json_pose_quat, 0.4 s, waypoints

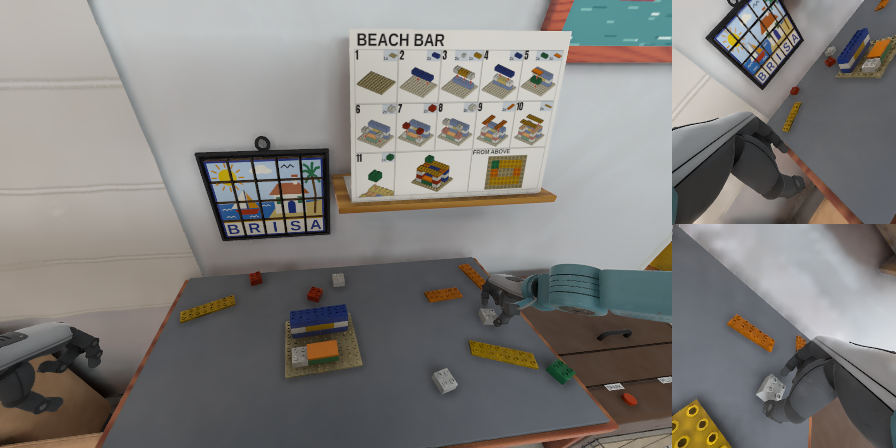R 422 -487 44, 0 0 -100, 95 -30 0, 27, tips 15 18 124, 15 76 125, 7 43 74. L 440 301 153, 0 0 -100, -91 42 0, 26, tips 15 -18 124, 15 -75 125, 6 -44 74. Base. Head -16 34. Camera 167 -24 547, 80 -23 -56, -28 -96 0
{"right": {"position": [0.422, -0.487, 0.044], "rotation": [0.001, -0.806, -0.592, 0.000], "gripper": 0.027, "thumb": [0.015, 0.018, 0.124], "index": [0.015, 0.076, 0.125], "middle": [0.007, 0.043, 0.074]}, "left": {"position": [0.440, 0.301, 0.153], "rotation": [0.000, 0.539, -0.842, 0.001], "gripper": 0.026, "thumb": [0.015, -0.018, 0.124], "index": [0.015, -0.075, 0.125], "middle": [0.006, -0.044, 0.074]}, "base": [0.000, 0.000, 0.000], "head": [-0.280, 0.592]}

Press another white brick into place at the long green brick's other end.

{"right": {"position": [0.422, -0.487, 0.032], "rotation": [-0.001, -0.805, -0.593, -0.001], "gripper": 0.019, "thumb": [0.015, 0.023, 0.124], "index": [0.015, 0.069, 0.125], "middle": [0.007, 0.044, 0.073]}, "left": {"index": [0.015, -0.074, 0.125], "middle": [0.006, -0.044, 0.075]}, "base": [0.000, -0.001, 0.000], "head": [-0.278, 0.592]}
